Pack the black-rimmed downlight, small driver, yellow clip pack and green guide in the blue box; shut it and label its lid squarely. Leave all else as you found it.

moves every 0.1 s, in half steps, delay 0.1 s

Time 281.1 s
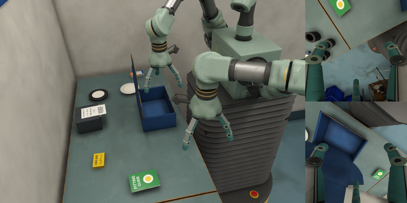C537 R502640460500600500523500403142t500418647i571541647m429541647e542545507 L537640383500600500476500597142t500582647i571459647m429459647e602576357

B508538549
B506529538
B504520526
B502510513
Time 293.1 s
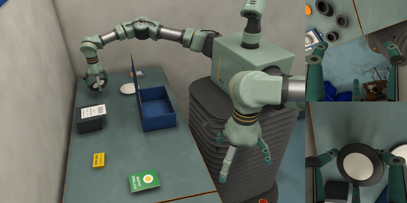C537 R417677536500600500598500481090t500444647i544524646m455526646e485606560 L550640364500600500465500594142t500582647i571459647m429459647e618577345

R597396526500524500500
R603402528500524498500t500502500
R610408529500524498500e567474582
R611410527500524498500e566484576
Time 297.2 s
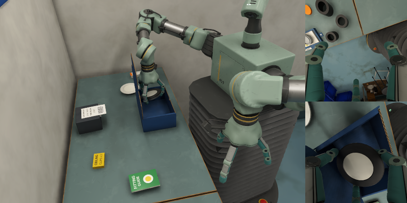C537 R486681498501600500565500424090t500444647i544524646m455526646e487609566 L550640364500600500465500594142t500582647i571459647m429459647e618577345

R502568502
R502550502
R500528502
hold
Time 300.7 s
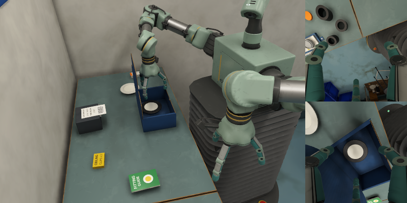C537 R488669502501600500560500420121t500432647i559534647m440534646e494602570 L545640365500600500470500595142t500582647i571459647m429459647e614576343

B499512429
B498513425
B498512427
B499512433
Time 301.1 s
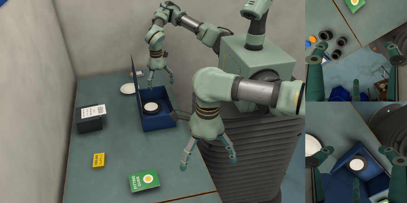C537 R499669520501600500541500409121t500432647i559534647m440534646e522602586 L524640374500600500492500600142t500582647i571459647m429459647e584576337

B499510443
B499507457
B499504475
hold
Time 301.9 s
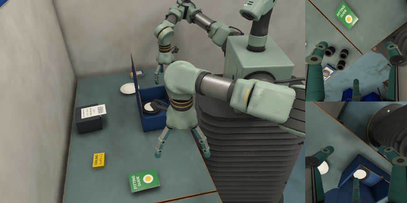C537 R507669529500600500529500404121t500432647i559534647m440534646e538602591 L513640380500600500505500600142t500582647i571459647m429459647e568576337

R472506539t500511500i490494500m511494500
R447512572500502500500i489494500m511494500
R427516596t500509500i496498500m505497500
R413524613t500505500i496498500m504497500
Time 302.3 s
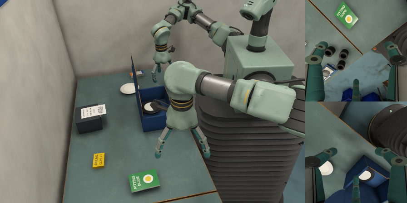C537 R502670536501600500529499404101t500442647i550529647m450529646e540603593 L513640380500600500505500600142t500582647i571459647m429459647e568576337

R408528622500502502500t500496500i495497500m505497500
R404530624i497498500m503498500
R404528626502502502500t500501500
R402518627502502502500i496498500m504498500
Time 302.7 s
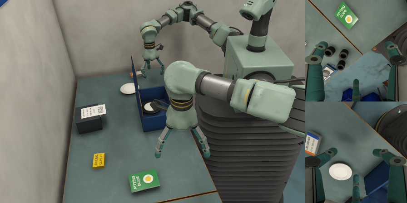C537 R484676558501600499528499404096t500440647i547527647m453527646e543608596 L513640381500600500505500600142t500582647i571459647m429459647e568576337

R402512627t500511500i490494500m510494500
R408516618t500502500i501501500m499501500
R418530603500502502500i504502500
R443544572
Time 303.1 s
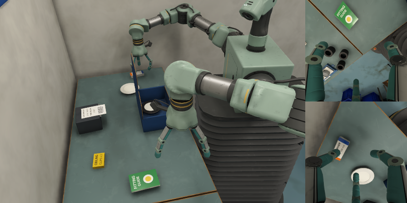C537 R470678576501600499527499404085t500447647i543525647m457525647e539609594 L513640381500600500505500600142t500582647i571459647m429459647e568576337

R466550542
R488536515502500502500
hold
hold
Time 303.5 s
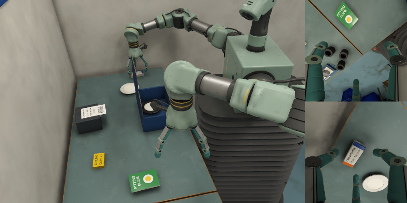C537 R464686584500600500527499404094t500445647i547527647m453527646e533614591 L513640381500600500505500600142t500582647i571459647m429459647e569577337

R502498498
hold
hold
R502518500t500508500i493496500m508495500e491506495
R502538500t500512500i490494500m511494500
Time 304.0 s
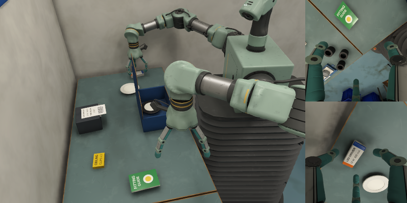C537 R464687583500600500527500404092t500446647i547527647m454527646e533614591 L513640381500600500505500600142t500582647i571459647m429459647e568577337

R502550500i490494500m511494500
R500544500t500512499i490494500m510494500
R502528500t500512500i490494500m510494500
Rt500512500i489494500m510494500
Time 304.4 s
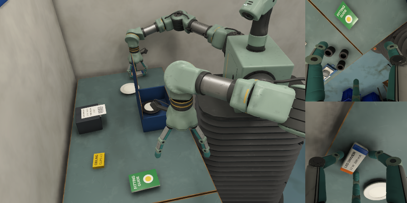C537 R464694583500600500527500404066t500460647i536521647m465520647e532617591 L513640381500600500505500600142t500582647i571459647m429459647e568576337

Rt500512500i489494500m510494500
Rt500503500i489494500
Rt500499500i489493500m498500500
Rt500499499i488492499
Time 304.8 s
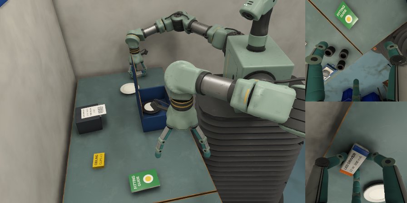C537 R464695583500600500527500404049t500466648i528517648m473517647e532618591 L513640380500600500505500600142t500582647i571459647m429459647e568576337

Rt500507498i498498498m504496498
R500500500t500513497i496496497m510494497
R502488498t500516496i494495496m514492496
R504466496i493493496m511492497
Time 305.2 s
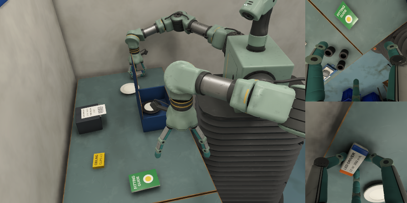C537 R464695583500600500527500404044t500467647i523516647m476517646e532618591 L513640381500600500505500600142t500582647i571459647m429459647e568576337

R510440479t500512496i493491496m507490497
R522418456m504490497
R535418426i495490497
R546432401500502500500
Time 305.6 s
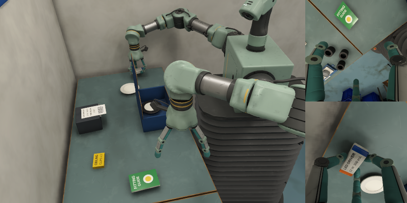C537 R466684578500600500527500404043t500466647i522515646m477515646e535612592 L513640381500600500505500600142t500582647i571459647m429459647e568576337

R552456384i496490497m503491497
R555472374500504500500
R555480370
R553478368498504500500i497491498m502490498e480478478
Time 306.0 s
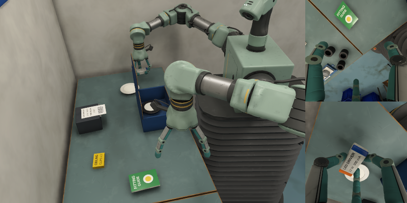C537 R475678558499600500525501403043t500466647i522515646m477515645e536608592 L513640381500600500505500600142t500582647i571459647m429459647e568576337

R549474370e471474469
R545464371498504500500e464472461
R543460371i492494496m509494497
R539458369500504498500
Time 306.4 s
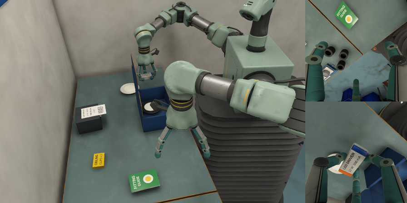C537 R482675539499600500523500403043t500466647i522514646m477514645e533605588 L513640380500600500505500600142t500582647i571459647m429459647e568577337

R535464368500504498500
R533470366
R532480364498504500500i495492498m505492498
R532488362498504500500
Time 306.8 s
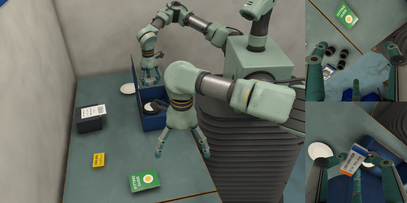C537 R487669517500600501521501402040t500466647i520515645m480516645e524601578 L513640380500600500505500600142t500582647i571459647m429459647e568576337

R532496362
R530500362500504500500i496492498m504491497
R529502366e442498387
R527502371500504500500e448500385
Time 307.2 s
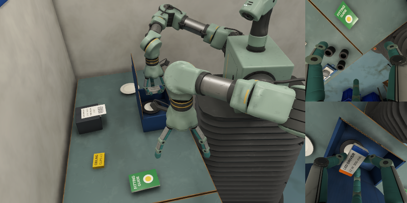C537 R493669491500600501519501402040t500466647i520515645m480515645e511600558 L513640380500600500505500600142t500582647i571459647m429459647e568576337

R525500387e460502400
R521498409498502500500e472502418
R514498442
R509496471i497491497m503490497
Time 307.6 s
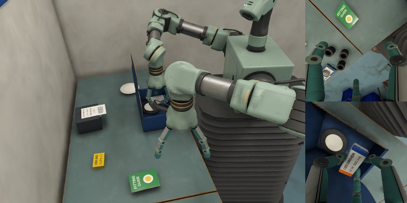C537 R496669474500600501518501402040t500466647i520515645m480515645e505600543 L513640380500600500505500600142t500582647i571459647m429459647e568576337

hold
hold
R502498502i495494497m506494497
hold
hold
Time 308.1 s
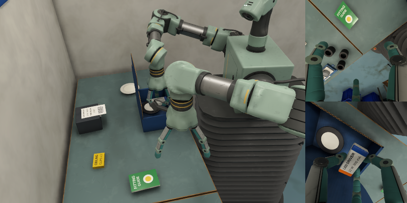C537 R496669473500600500518500402040t500466647i520515645m480515645e505600542 L513640380500600500505500600142t500582647i571459647m429459647e568576337

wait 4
R500518502
R500540502
R502572502
R502588502
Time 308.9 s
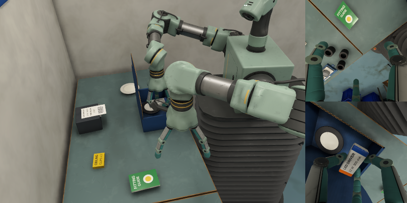C537 R496673473500600500518500402040t500466647i520515645m480515645e504603542 L513640380500600500505500600142t500582647i571459647m429459647e568576337

R502594502
R502588502
R502570502
R502552502
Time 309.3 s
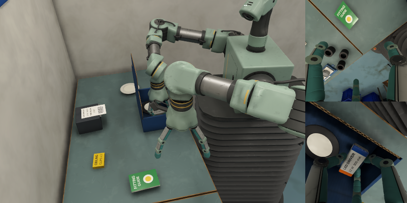C537 R496688473500600500518500402040t500466647i520515645m480515645e502614541 L513640380500600500505500600142t500582647i571459647m429459647e568576337

R502528502
R502512502
hold
hold
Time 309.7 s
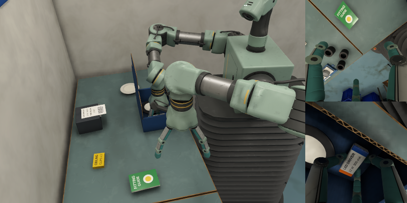C537 R496694473500600500518500402040t500466647i520515645m480515645e501616541 L513640380500600500505500600142t500582647i571459647m429459647e568576337

hold
Ri495493497m505492497
L502498500
L502498496502496502500
L501498490506494501500
L500498484510490503500e517516486
L500500478512490503500e522522482
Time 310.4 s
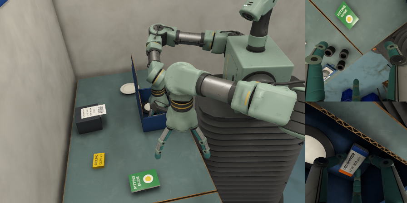C537 R496694473500600500518500402040t500466647i519515645m480515645e501616541 L513640380500600501503499600142t500582647i571459647m429459647e569578336

L499504472515488505500e526526479
L497506470519486504500e528536475
R502498502 L497510468521484506500e531546471
L495514466525482506500e531556469
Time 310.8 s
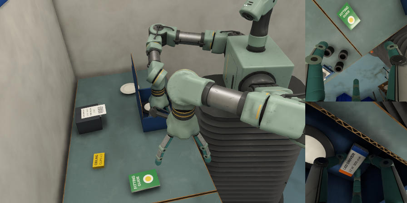C537 R496694473500600500518500402040t500466647i519515645m480515645e501616541 L512641375497599511496489599142t500582647i571459647m429459647e575584331

L495520466527482505500e529566467
L491526467529482505500e525574467
L487532471531484505500e519578470
L482538478533486505500e511584473
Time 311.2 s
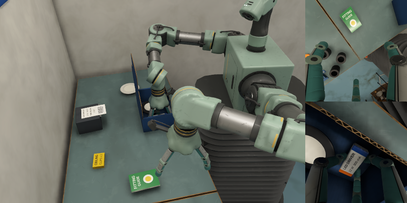C537 R496694473500600500518500402040t500466647i519515645m480515645e501616541 L511644370493597524487475596142t500582647i571459647m429459647e579593327

L476544486535490504500e500588476
L472548497537492504500e490594479
L465552508537494504500e480602482
L458554518536498502500e465602488
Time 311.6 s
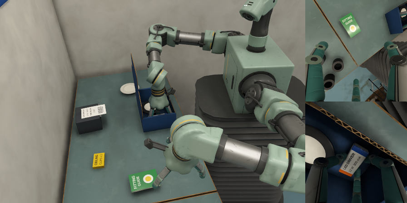C537 R496694473500600500518500402040t500466647i519515645m480515645e501616541 L506652368488589545481454587142t500582647i571459647m429459647e580611322

L451556531534502503500e449600493
L446554546532506501500e436598501
L442550558528510501500e424594508
L437544569524512502500e413576515
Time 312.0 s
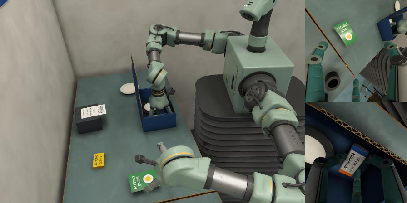C537 R496694473500600500518500402040t500466647i519515645m480515645e501616541 L498661373488578562483437576142t500582647i571459647m429459647e572627321

L434538579520516502500e404562524
L433532587516518502500e395544531
Ri496492498m504491498 L431524594510520503500e389530537
L435516593506520503500e392512541
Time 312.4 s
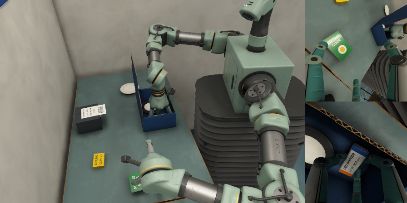C537 R496694473500600500518500402040t500466647i519515645m480515645e501616541 L487668386494570572489428569142t500582647i571459647m429459647e556635326

Ri495493498m505493498 L439510593500520504500e394498545
L443504588496520504500e396484549
L446500584492520505500e401474552
L449494576489520507500e407462554
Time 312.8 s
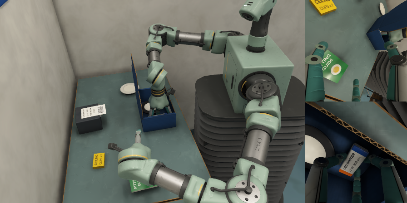C537 R496694473500600500518500402040t500466647i519515645m480515645e501616541 L477670399500569573498427569142t500582647i571459647m429459647e543635331

L453492567485518508500e417452553
L456488559483516508500e423448552
L459484550481514510500e435446553
L464482540481512510500e443444550
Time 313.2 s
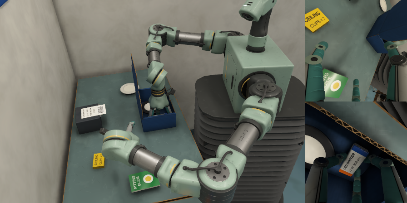C537 R496694473500600500518500402040t500466647i519515645m480515645e501616541 L468670411506575566509434574142t500582647i571459647m429459647e526625341

L467482532481510510500e453440547
L470480525481508510500e460442544
L472478519483506510500e464450542
L477478514485506508500e472456537
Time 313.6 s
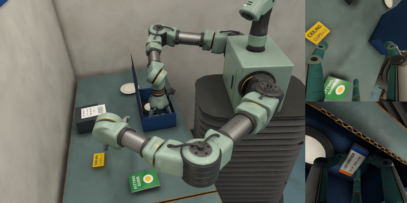C537 R496694473500600500518500402040t500466647i519515645m480515645e501616541 L463668416506581558516442579142t500582647i571459647m429459647e521618347

L481482508487504507500e479462530
L486484505488504505500e483470526
L490488503490502505500e488478519
L494490505
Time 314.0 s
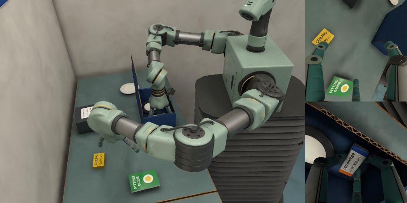C537 R496694473500600500518500402040t500466647i519515645m480515645e501616540 L458665417504586551521450584142t500582647i571459647m429459647e517610352

hold
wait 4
L504496504
L504494504
Rt500513497m506493497 L504494504
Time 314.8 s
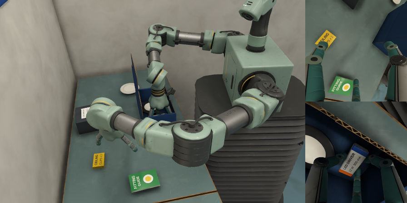C537 R496694473500600500518500402040t500466647i519515645m480515645e501616540 L458664418503587549522451584142t500582647i571459647m429459647e517609353

hold
hold
hold
Rt500511497i495494498m504494498 L494504501494506503500t500497500i498501500m502501500
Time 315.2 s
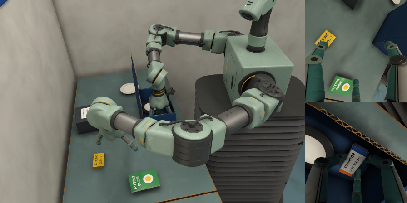C537 R496694473500600500518500402040t500466647i520515645m480516645e501616541 L458664418503587549522451584142t500582647i571459647m429459647e517609353

Rt500505499i498497499m502497499 L484510500490514505500t500489500i490506500m510506500
Rt500499500i501500500m499500500 L468518501483526508500t500488500i490506500m510506500
Rt500498500i502501500m498501500 L458524500475536511500t500490500i490506500m510506500
Rt500497500i503501500m497501500 L448532499469542513500t500493500i491505500m509505500
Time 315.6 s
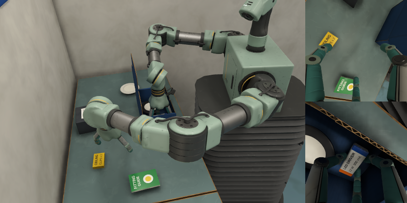C537 R496694473500600500518500402042t500465648i520516645m480516646e501616541 L455666417505590544531457585126t500571647i562464647m438464647e515609356

Rt500497500i504502500m496502500 L443538498467546515500t500494500i490506500m510506500
Rt500496499i508503500m492503500 L441538498467546515500t500495500i490506500m510506500
Rt500499499i508502501m492502501 L441536498467548515500t500494500i497502500m503502500
Rt500501499i507501501m493501501 L441526498467548515500t500493500i496502500m504502500
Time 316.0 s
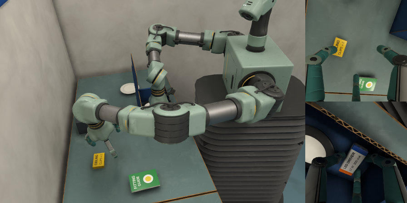C537 R496694473500600500518500402054t500461647i527519646m473519646e501616540 L444674416506597523558477578104t500563647i550471647m450471647e504608373

Ri505500501 L443522498467548515500t500492500
L449530497469542515500t500501500i495503500m505503500
Rt500501500 L456544499473536513500t500493500i484510498m516509498
Rm499500500 L472552499481524510500t500498500i499500500m501500500
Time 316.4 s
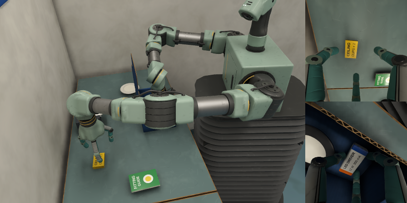C537 R496694473500600500518500402058t500462647i531519647m469519647e501616540 L435678415503600507576493565096t500558647i547473647m453473647e500608383

L484548500488514505500t500491499i492505499m508505499
L498532498t500500499i507495500m493496500
L502514500t500501500
hold
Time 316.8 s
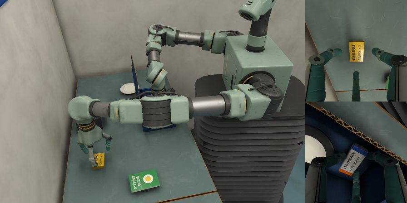C537 R496694473500600500518500402058t500463647i532519647m468519647e501616540 L432686414500600500581500559084t500552646i542475646m458475646e497613389

hold
hold
hold
L504518500t500491500i492505501m508505501
R502490502 L504538500t500488500i489507501m511506501
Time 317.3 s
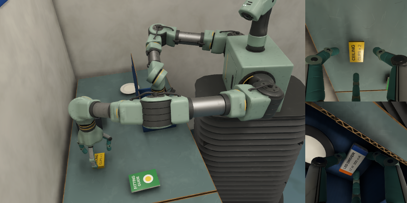C537 R496694473500600500518500402058t500463647i532519647m468519647e501616540 L432686414500600500581500559091t500553647i546473646m454473646e497613389

R502468502 L504550500t500488499m511506500
R502440500 L502544500t500488500i490506500m510506500
R502404500 L504526502t500488500i489506500m511506500
R502382500 L504512502t500488500i489507499m510506500
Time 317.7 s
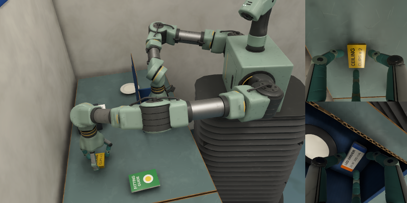C537 R496688473500600500518500402058t500463647i532519647m468519647e502614541 L432694414500600500581500559064t500539647i535480647m465480647e496618389

R502384502 Lt500488500i489507500m511506500
R502406502 Lt500496499i497502499m503502499
R502442502 Li494503498m505503498
Lt500495497i490506496m509506496
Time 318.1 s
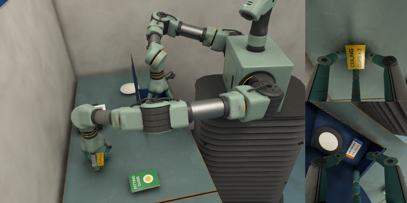C537 R496671473500600500518500402058t500463647i532519647m468519647e504602542 L432695414500600500581500559051t500532647i529483648m471483647e496619389

Lm508505497
Lt500494498i492506497
hold
hold
R501496512500490500500t500505500i496497500m504497500 L518482500i493505498
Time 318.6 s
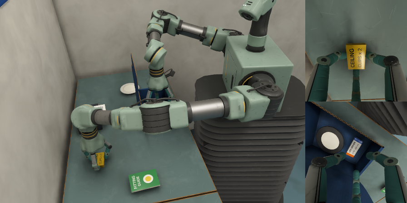C537 R496669473500600500518500402058t500463647i532519647m468519647e505600542 L432695414500600500581500559049t500533646i528483647m472484646e496619389

R500492524500480500500 L536464500
R500488542500464500500t500505500i496497500m504497500 L562440502
R500484554500450500500t500505500i496498500m504497500 L583426506
R499484566500440500500t500501500i499500500m501500500 L599416508
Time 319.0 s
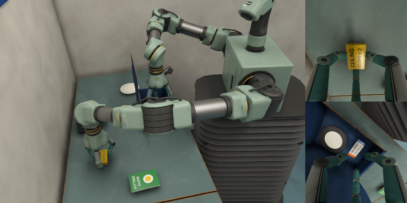C537 R496668478500600500534500406047t500469647i528516647m473516647e507598547 L440688414500600500581500559049t500533646i528483647m472484646e500611381

R497482571500436500500t500504499i495497499m505497499 L610416513500498500500
R497482573500434500500t500502500i498499500m502499500 L614418514
R497482571500434500500t500503499i496498499m503498499 L618424518
R497482571500434500500t500501500i499500500m500500501 L623430520500498498500i494506497e546444455
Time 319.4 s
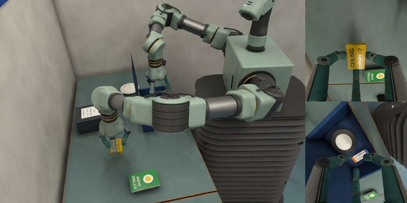C537 R495665490500600500566500424040t500472646i524514646m476514646e512596557 L458675417499600500580501559049t500533646i528483647m472484646e508599369

R497480571500434500500t500502499i496498499m504498499 L625438521500496498500e544450459
R495480571500434500500t500499501i501500501m499500501 L629446523e543454465
R495480573500434500500t500500501 L631456527
R497482571500432500500t500499501m498501501 L630468537500498498500
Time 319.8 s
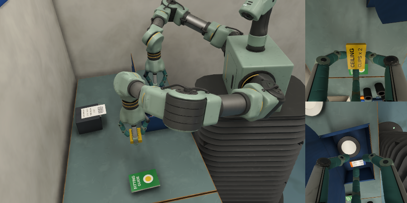C537 R494663500500600499586500450038t500472646i523513646m477513646e517594565 L476666420499600500579501561049t500533646i528484646m473484646e514593364

R497482573500432500500 L626478549
R497482571500432500500 L612488573502498500500m506505498
R495482571502434500500 L592496593502498500500
R495482571502434502500 L562504614
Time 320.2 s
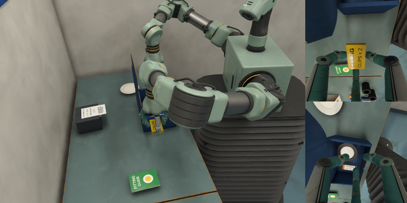C537 R493660513501600499600499491040t500472647i524514647m476514647e525592576 L497663431499600500579501562049t500533646i528484646m472484646e516588365

R495480571500434502500 L535508627500498498500
R497480573500434500500e544490538 L512510635
R497480571500432500500e542490534 L498510637
R497482571500432500500e541490532 L486510636502498500500
